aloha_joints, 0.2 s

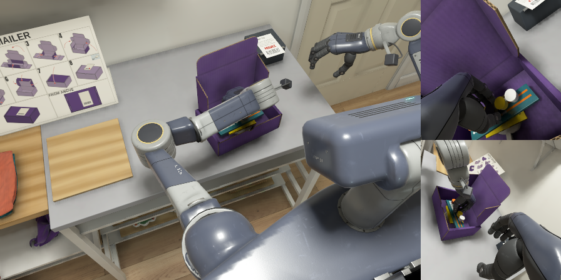R joints 69 76 -53 92 104 -83 -32, 487 -275 1016, 15 21 -97, 58 77 26, 58, tips 15 10 124, 21 83 125, 4 83 125, -12 84 122, -27 86 109. L joints 6 85 -88 84 48 -89 86, 535 -37 862, 0 0 -100, -99 -14 0, 14, tips 15 -30 125, 21 -57 125, 4 -61 126, -13 -59 122, -28 -55 109. Torso joints 470. Base. Camera -72 270 1715, 53 -17 -83, -34 -94 -2
[0.101, 1.480, -1.541, 1.465, 0.831, -1.548, 1.504, 0.14, 0.015, -0.030, 0.125, 0.021, -0.057, 0.125, 0.004, -0.061, 0.126, -0.013, -0.059, 0.122, -0.028, -0.055, 0.109, 1.198, 1.323, -0.917, 1.602, 1.821, -1.455, -0.551, 0.60, 0.015, 0.010, 0.124, 0.021, 0.083, 0.125, 0.004, 0.083, 0.125, -0.012, 0.084, 0.122, -0.027, 0.086, 0.109, 0.470, 0.000, 0.000, 0.000]

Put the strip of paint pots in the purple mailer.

[0.104, 1.455, -1.557, 1.464, 0.805, -1.530, 1.516, 0.00, 0.013, -0.041, 0.122, 0.021, -0.052, 0.123, 0.004, -0.056, 0.124, -0.013, -0.057, 0.121, -0.028, -0.056, 0.109, 1.198, 1.323, -0.917, 1.601, 1.822, -1.456, -0.552, 0.60, 0.015, 0.010, 0.124, 0.021, 0.083, 0.125, 0.004, 0.083, 0.125, -0.012, 0.084, 0.122, -0.027, 0.086, 0.109, 0.470, 0.000, 0.000, 0.000]
